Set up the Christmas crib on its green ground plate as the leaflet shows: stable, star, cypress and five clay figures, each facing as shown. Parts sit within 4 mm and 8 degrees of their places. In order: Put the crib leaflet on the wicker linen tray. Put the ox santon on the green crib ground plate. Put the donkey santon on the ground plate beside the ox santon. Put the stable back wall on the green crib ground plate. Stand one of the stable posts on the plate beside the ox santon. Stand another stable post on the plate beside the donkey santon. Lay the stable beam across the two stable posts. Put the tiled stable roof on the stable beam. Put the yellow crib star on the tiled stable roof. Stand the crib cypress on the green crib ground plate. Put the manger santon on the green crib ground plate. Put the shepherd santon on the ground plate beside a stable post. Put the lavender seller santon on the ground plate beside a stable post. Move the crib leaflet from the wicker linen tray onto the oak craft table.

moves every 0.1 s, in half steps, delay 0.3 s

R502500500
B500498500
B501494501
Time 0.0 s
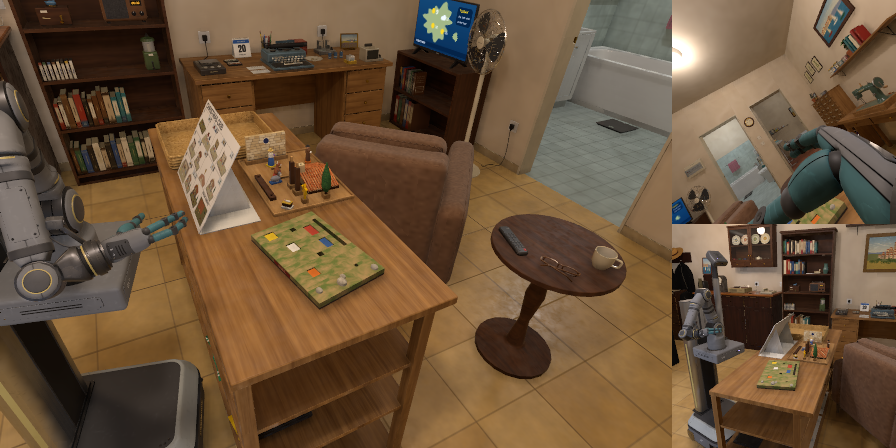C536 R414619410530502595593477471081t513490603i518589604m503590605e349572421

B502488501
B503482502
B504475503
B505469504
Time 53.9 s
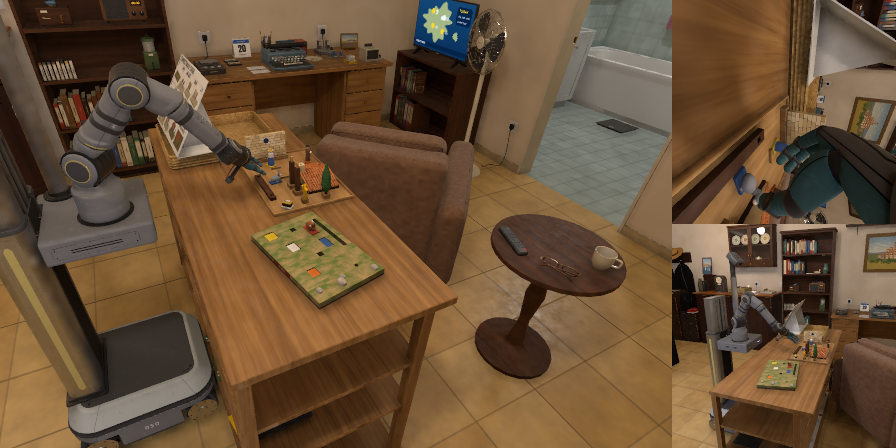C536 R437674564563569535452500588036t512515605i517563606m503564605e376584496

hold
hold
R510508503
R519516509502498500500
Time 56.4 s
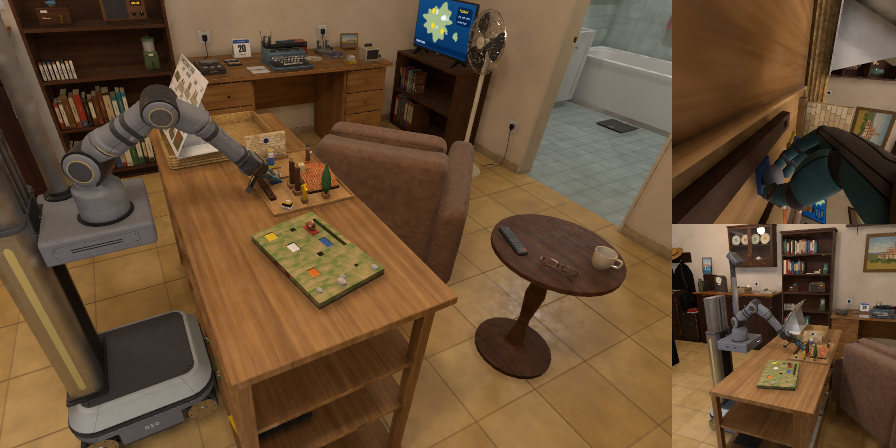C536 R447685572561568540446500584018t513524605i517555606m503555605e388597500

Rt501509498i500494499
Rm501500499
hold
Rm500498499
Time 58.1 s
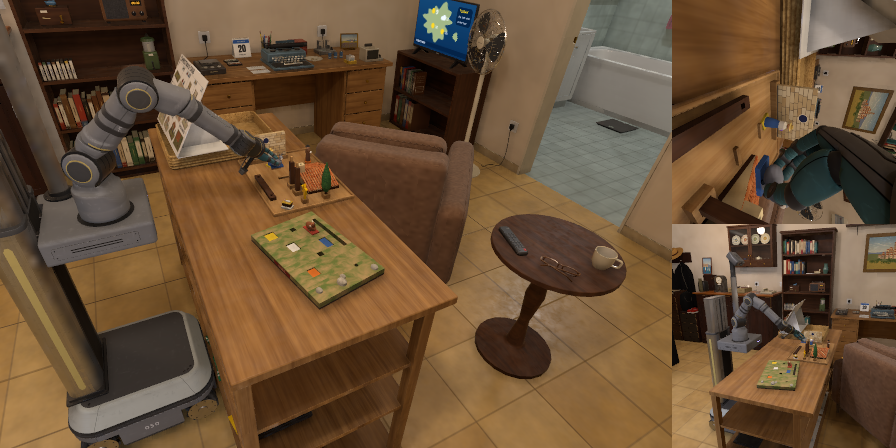C536 R450664567568567531460498592016t513525605i518555606m503552605e378586498

R556414396506546496500
R561430388506546496500
R565446382506548494500
R566462376506548494500
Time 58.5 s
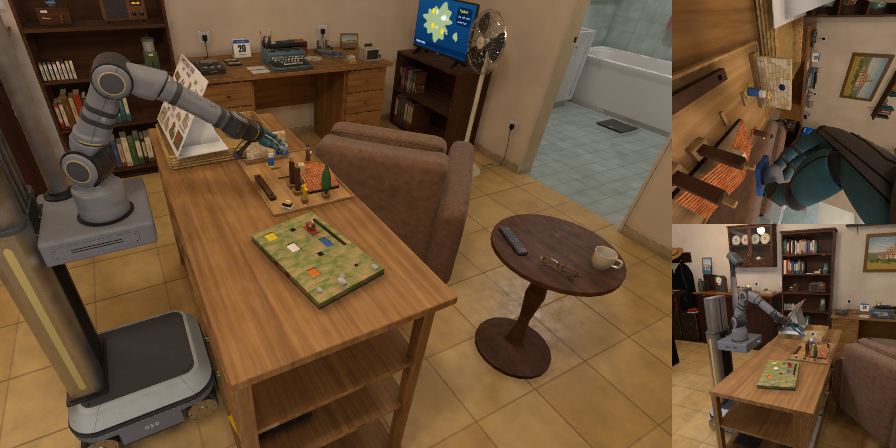C536 R457647554574565517482496598016t513525605i518555606m503552605e366577496

R568476374504550494500
R570490369504550494500
R570504371504550494500
R570518371504548494500
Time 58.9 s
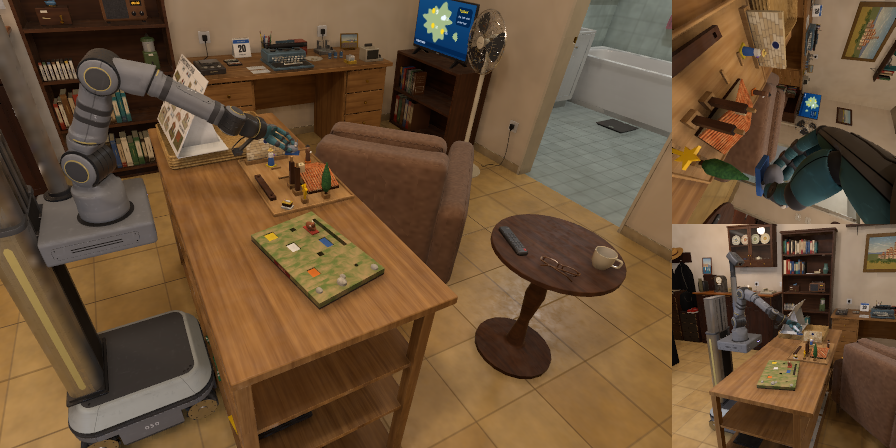C536 R467638535578563499508493599016t513525605i518555606m503552605e361575494

R568532376504548494500
R567548378502548492500
R563564384502546492500
R560582394500546494500
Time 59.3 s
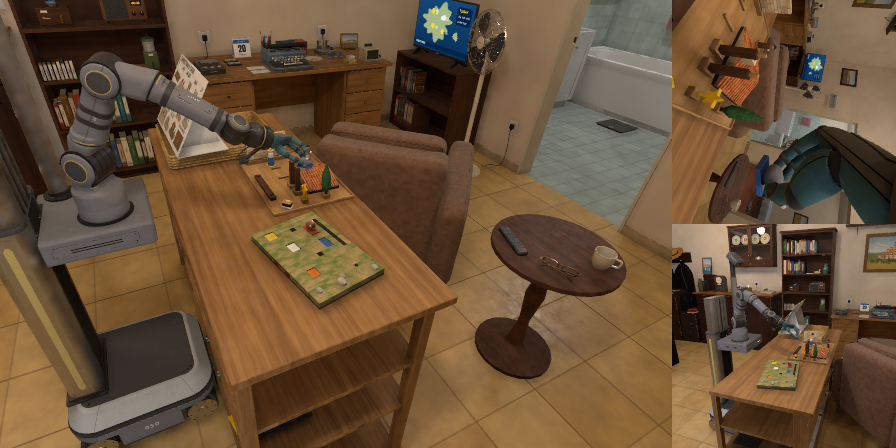C536 R478639514577561479533490594016t513525605i518555606m503552605e364576492

R554596402500544494500
R547610417500542494500
R538616432498538492500
R529614450498534492500
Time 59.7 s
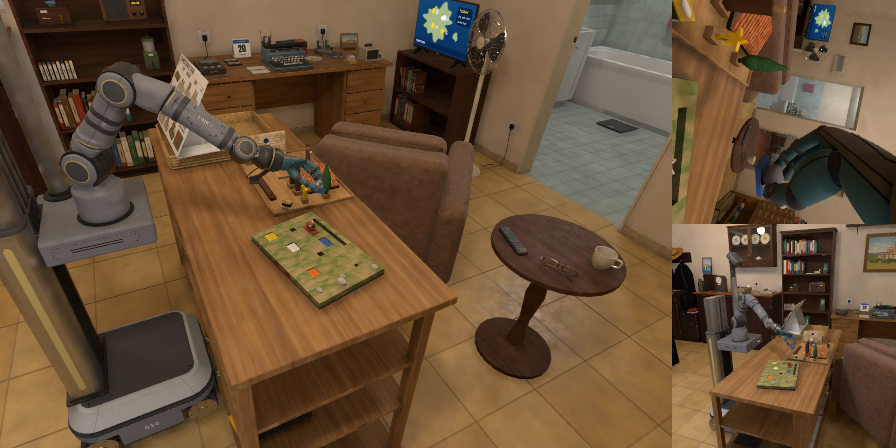C536 R487649495571559462555487582016t513525605i518555606m503552605e372581491

R520604465498528494500
R513586479498522496500
R507566490498516496500
R504542496
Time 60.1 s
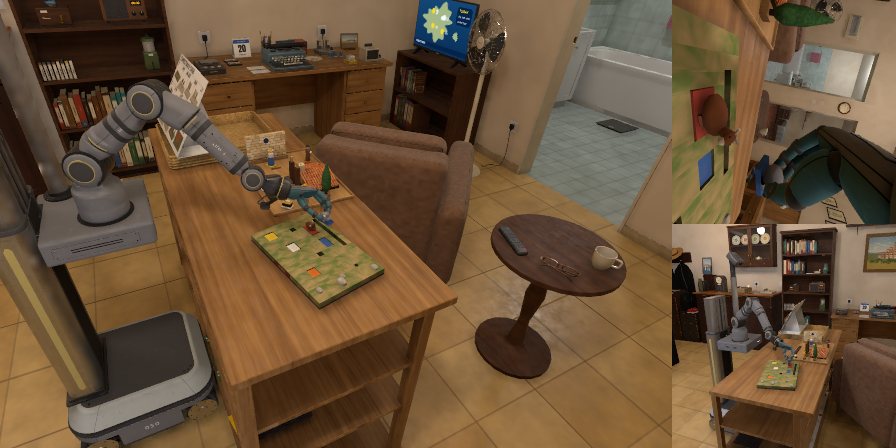C536 R493667484564557448570485569016t513525605i518555606m503552605e384592498

hold
hold
hold
hold
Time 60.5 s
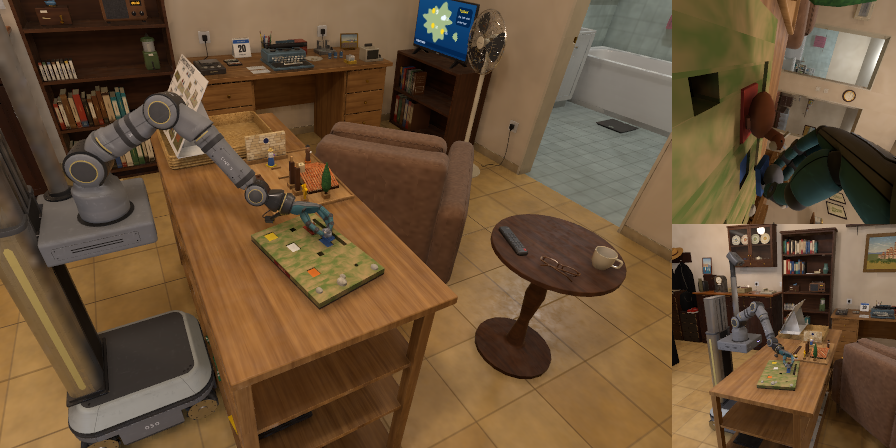C536 R494677482560555442576484563016t513525605i518555606m503552605e390600503

hold
R498508502498500496500
R496514502498500492500
R496518502
R498516500
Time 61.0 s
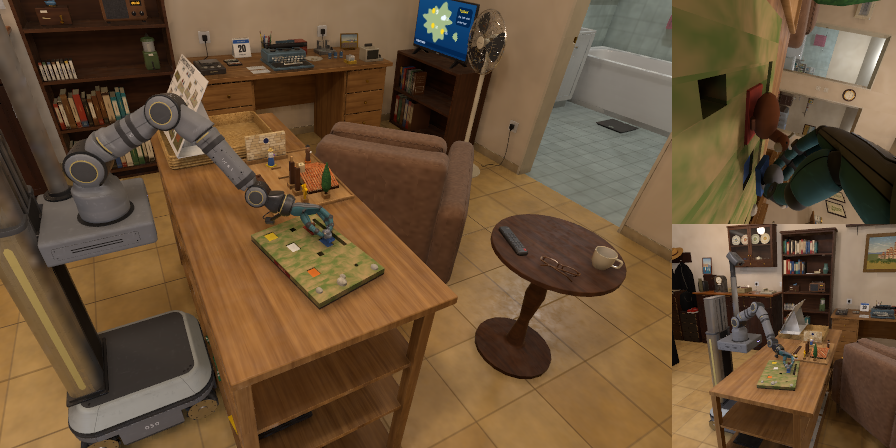C536 R494678482560555442576484563016t513525605i518555606m503552605e390601504

R498512500
hold
R494502502
R490500503500498502500
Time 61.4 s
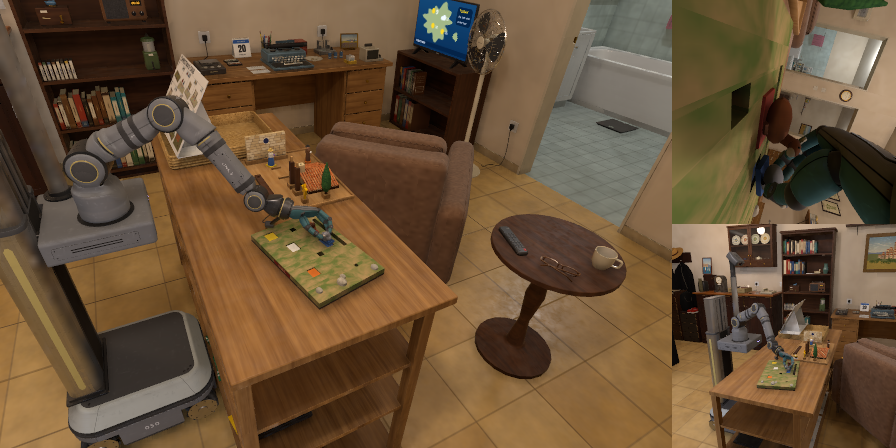C536 R494680482562552441575482563016t513525605i518555606m503552605e391603505

R492500502501498512500
R500500502503500524500
R506502500504500534500
R510504499504500536500
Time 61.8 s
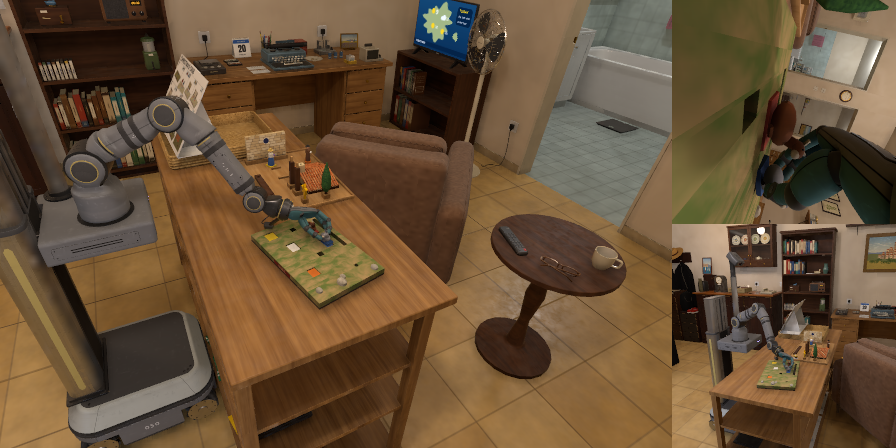C536 R493681483562553441575483564016t513525605i518555606m503552605e391603505

R508502500504500528500
R506502498
hold
hold
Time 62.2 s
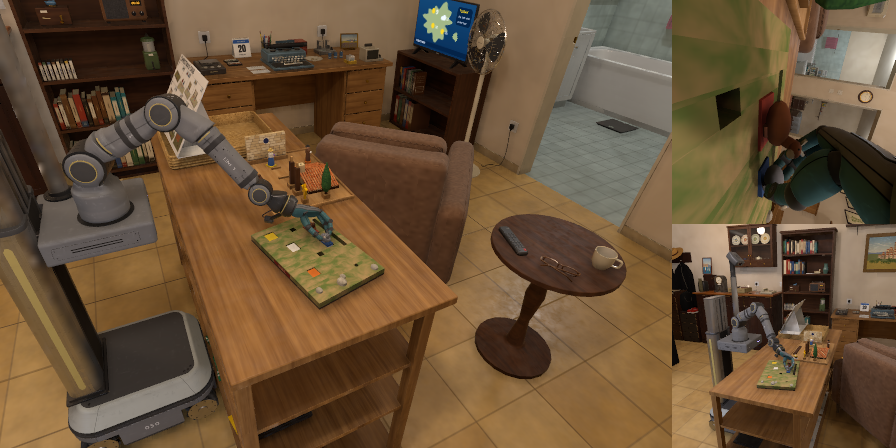C536 R494682483552563443577494563016t512525605i518555606m503553605e391601502

hold
hold
Rt501505499i500496499
Rt500502500i500498500m500499500
Rt500499500i500501500m500501500
